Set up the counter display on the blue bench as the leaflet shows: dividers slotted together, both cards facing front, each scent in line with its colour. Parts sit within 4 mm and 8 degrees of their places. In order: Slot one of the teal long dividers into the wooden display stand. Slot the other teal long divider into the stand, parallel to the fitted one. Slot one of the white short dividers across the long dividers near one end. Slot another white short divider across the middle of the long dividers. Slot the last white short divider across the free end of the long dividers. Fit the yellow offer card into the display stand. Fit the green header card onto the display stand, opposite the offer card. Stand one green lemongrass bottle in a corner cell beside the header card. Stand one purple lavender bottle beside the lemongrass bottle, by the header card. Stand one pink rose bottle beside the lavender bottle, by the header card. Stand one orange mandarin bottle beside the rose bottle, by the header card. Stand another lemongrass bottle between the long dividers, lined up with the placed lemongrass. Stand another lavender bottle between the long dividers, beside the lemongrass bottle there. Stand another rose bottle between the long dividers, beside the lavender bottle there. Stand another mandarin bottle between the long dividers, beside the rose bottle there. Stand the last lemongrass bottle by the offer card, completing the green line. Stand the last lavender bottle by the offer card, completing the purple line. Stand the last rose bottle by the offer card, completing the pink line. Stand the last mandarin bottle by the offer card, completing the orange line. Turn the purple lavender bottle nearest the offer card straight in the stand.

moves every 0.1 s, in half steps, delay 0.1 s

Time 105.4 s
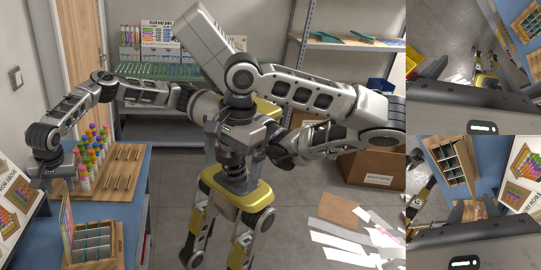C530 R407651425493597522402497479044e424591486 L521597378500600500432500574110e591561377

R490510590482528508500e474490619
R490510594482530508500e485494624
R490510594482530508500e492504622
R488510590482530510500
R488512586482530510500
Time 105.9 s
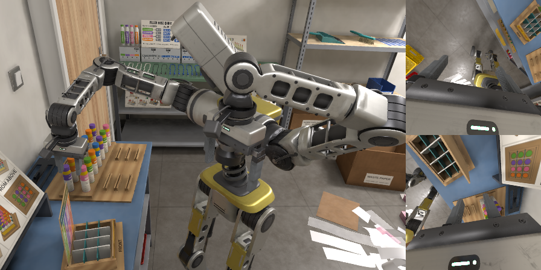C530 R404653449488599509401488507044e421591518 L521597378500600500432500574110e591561377

R490512584482532508500
R490512578482532508500
R489512574482530508500
R489512570482530510500
R491512566482532510500
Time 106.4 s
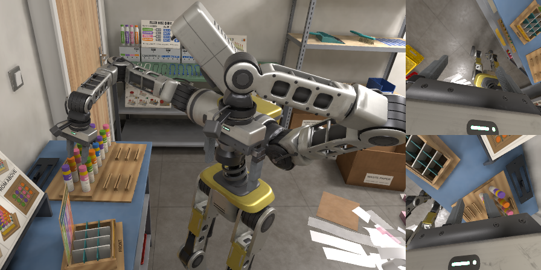C530 R401656470480598496409483537044e428601545 L521597378500600500432500574110e591561377

R491512560482532510500
R491512554482530510500
R491512550482530508500
R491512548482530508500
R491512544482532510500
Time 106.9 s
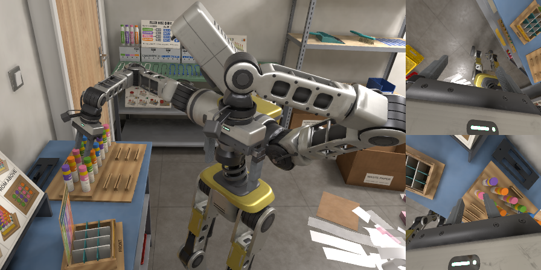C530 R399660485469594487425484564044e440612562 L521597378500600500432500574110e591561377

R493514540482532510500
R493516540482528508500e551544537
R493522544484526508500
R491530550484526508500
R491538556484528508500
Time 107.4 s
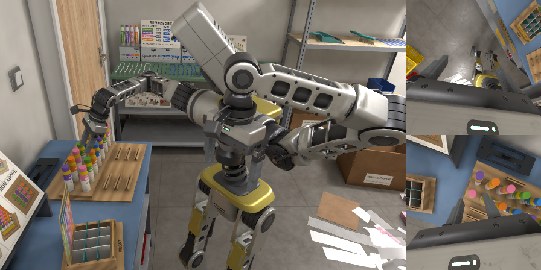C530 R397664497457588482446491584044e454623572 L521597378500600500432500574110e591561377

R491544550482530510500
R493548540484528510500e556530521
R496540522488520506500e534524509
R498526508492512504500
hold
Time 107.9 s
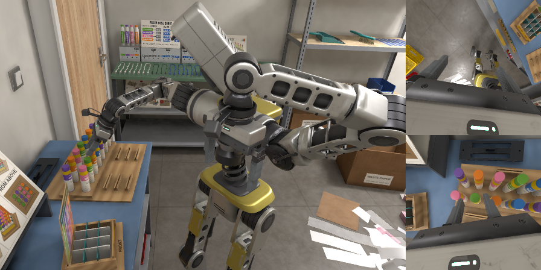C530 R395675507446582481467500594044e466630577 L521597378500600500432500574110e591562377

R500502500
hold
hold
R498510500
R496522500e490486498
R494534498e484478498
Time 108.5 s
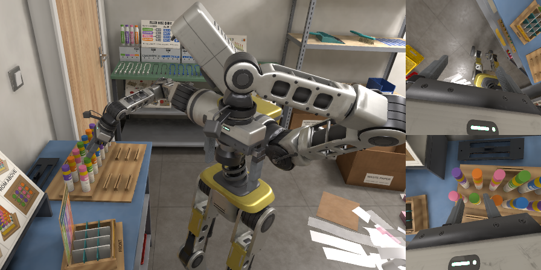C530 R395678507445582482468500595044e465629577 L521597378500600500432500574110e591561377

R494542498e478472496
R496538498e480476496
R498526500500500498500e486486496
R498512500e492492498
R500506500
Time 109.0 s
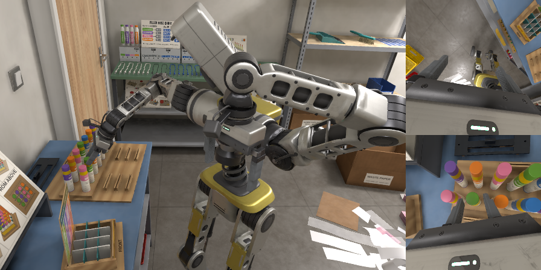C530 R394686507446582482468500595044e461624576 L521597378500600500432500574110e591561377

hold
R500500500500500500479
hold
hold
hold
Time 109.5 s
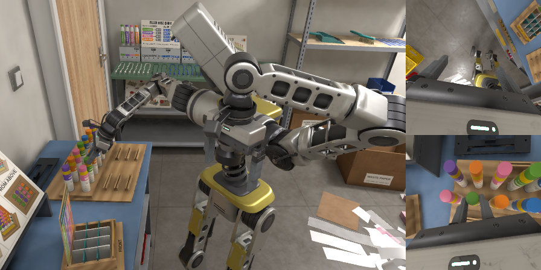C530 R394686507446582482468500595027e461624576 L521597378500600500432500574110e591561377

hold
R500500500500500500496
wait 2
R500486500e500490502
R500470500e502484504
R502454498
R500440500
R500420500500498500500
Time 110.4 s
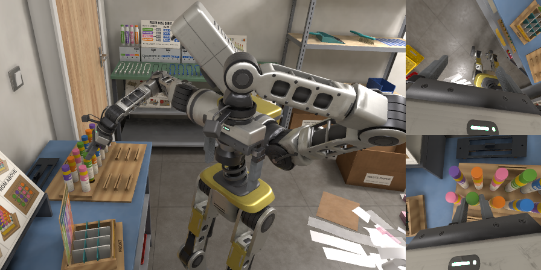C530 R394677507446582482468500595027e462622577 L521597378500600500432500574110e591561377

R500402500500496502500e510502504
R500390498500492502500e502508498
R500390494500490500500e492508496
R506408480500488500500
R511434462500486500500
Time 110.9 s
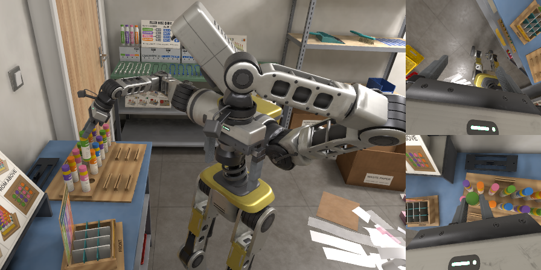C530 R394650505448582478461500592027e461622576 L521597378500600500432500574110e591561377

R519468436500486500500
R524494411500486500500
R530512397500486502500
R532518393500484500500
R534518393500484500500
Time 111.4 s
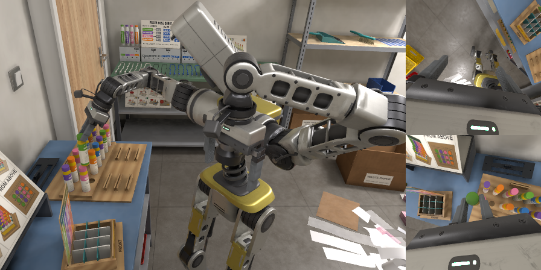C530 R401648482451582471449499586027e445614567 L521597378500600500432500574110e591561377

R534516391498486500500
R534516391498488500500
R534514391500488500500
R534512391500488500500e440462395
R534510391498488500500
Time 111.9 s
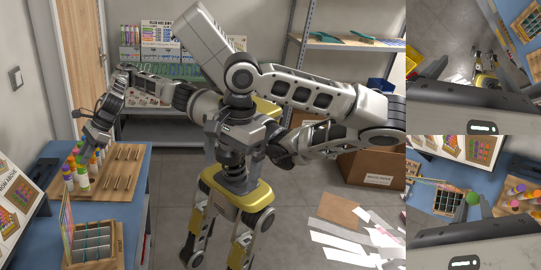C530 R410653453455582466440500580027e426605543 L521597378500600500432500574110e591561377

R532508391498488500500
R534510391500488500500
R534510391500488500500
R532512393500488500500
R526522399498490500500e496498398
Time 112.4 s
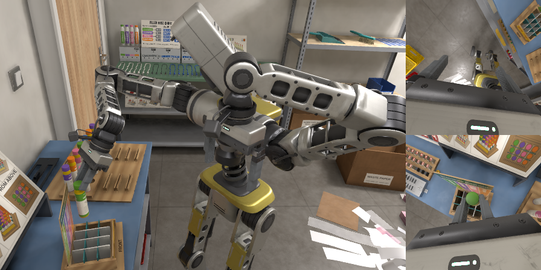C530 R418656424458582461432500573027e418600513 L521597378500600500432500574110e591562378

R518532410498494500500
R506546424
R497552440
R491548460
R490534478
